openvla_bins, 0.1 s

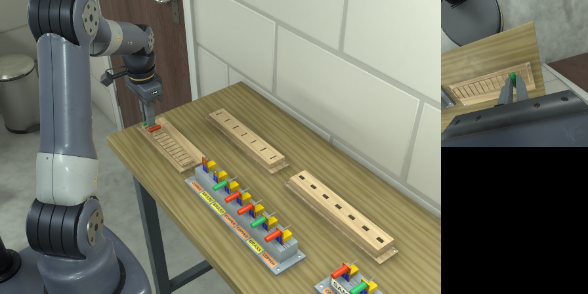R -184 -74 1342, 4 78 63, -57 -50 66, 10. Base. Camera 827, -4 -78 -62

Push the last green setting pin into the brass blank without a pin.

132 136 113 128 128 128 0 128 128 128
